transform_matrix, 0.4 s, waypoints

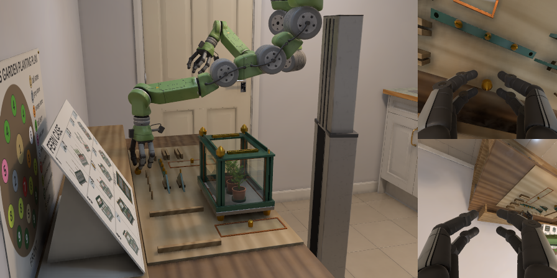R 499 -350 329, 49 41 -77, -64 77 0, 32, tips 18 -24 146, 18 25 147, -18 24 147, -18 -24 147. L 663 275 48, 4 2 -100, -55 84 0, 35, tips 18 25 146, 18 -25 147, -18 -26 146, -18 26 146. Base. Camera 374 1716 550, 3 -96 -27, -100 -3 -1
right matrix: -0.587 -0.641 0.494 0.499 -0.492 0.768 0.410 -0.350 -0.642 -0.002 -0.766 0.329; gripper: 0.032; thumb: 0.018 -0.024 0.146; index: 0.018 0.025 0.147; middle: -0.018 0.024 0.147; ring: -0.018 -0.024 0.147
left matrix: -0.837 -0.546 0.035 0.663 -0.546 0.838 0.024 0.275 -0.043 0.001 -0.999 0.048; gripper: 0.035; thumb: 0.018 0.025 0.146; index: 0.018 -0.025 0.147; middle: -0.018 -0.026 0.146; ring: -0.018 0.026 0.146
base: 0.000 0.000 0.000

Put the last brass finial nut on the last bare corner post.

right matrix: -0.595 -0.643 0.482 0.499 -0.498 0.766 0.407 -0.350 -0.630 0.002 -0.776 0.329; gripper: 0.033; thumb: 0.018 -0.025 0.146; index: 0.018 0.026 0.147; ring: -0.018 -0.025 0.147
left matrix: -0.834 -0.551 0.038 0.664 -0.550 0.835 0.024 0.275 -0.045 -0.001 -0.999 0.026
base: 0.000 0.000 -0.001
